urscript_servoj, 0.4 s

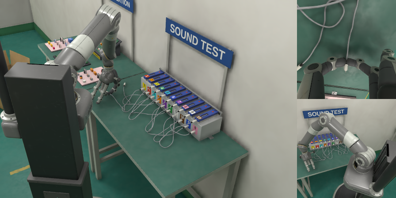R joints 24 66 24 88 -49 42 -131, 638 -66 822, -3 2 -100, -75 66 3, 1, tips 0 -14 158, 30 111 168, 0 10 160, -30 113 166. Torso joints 889. Base. Camera -973 -443 1912, 82 7 -57, 9 -100 1
servoj([0.4258, 1.1447, 0.4236, 1.5380, -0.8508, 0.7370, -2.2878])
rq_move(253)
set_thumb([0.000, -0.014, 0.158])
set_index([0.030, 0.111, 0.168])
set_middle([0.000, 0.010, 0.160])
set_ring([-0.030, 0.113, 0.166])
set_torso([0.889])
set_base([0.000, 0.000, 0.0000])

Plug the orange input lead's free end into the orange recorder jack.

servoj([0.4364, 1.1011, 0.4386, 1.5607, -0.8422, 0.7653, -2.3039])
rq_move(255)
set_thumb([0.000, -0.012, 0.156])
set_index([0.030, 0.117, 0.163])
set_middle([0.000, 0.008, 0.159])
set_ring([-0.030, 0.111, 0.168])
set_base([0.000, 0.000, -0.0001])
